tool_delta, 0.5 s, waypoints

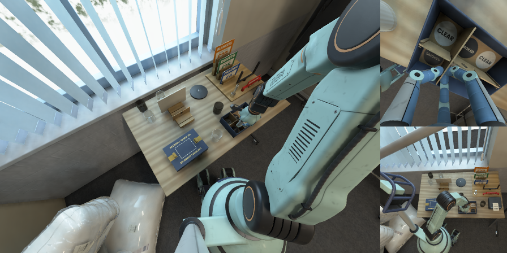R 286 637 307, -1 100 0, 82 1 57, 0, tips 0 -9 146, 6 5 145, -5 5 146. Base. Camera 690, 0 91 42, 100 0 0

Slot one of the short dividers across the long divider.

R500500499500500500515t500492500i507502501m491504501
